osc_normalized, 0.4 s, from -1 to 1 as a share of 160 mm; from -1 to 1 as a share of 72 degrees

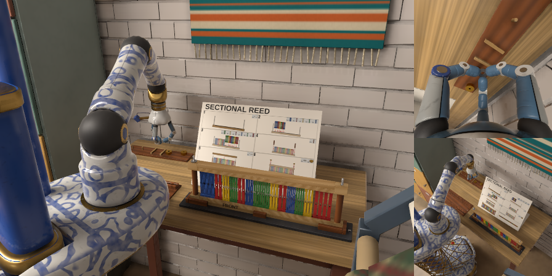R 525 360 59, -1 1 -100, 92 39 0, 13, tips 0 -15 132, 13 7 133, -13 7 133. Base. Camera -354 -722 664, 67 63 -39, 67 -74 -3

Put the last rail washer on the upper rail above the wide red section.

[-0.257, -0.436, 0.306, 0.000, -0.001, 0.091, 1.00, 0.000, 0.000, 0.000, 0.000, 0.000, 0.000, 0.000, 0.000, 0.000, 0.000, 0.000, 0.000]
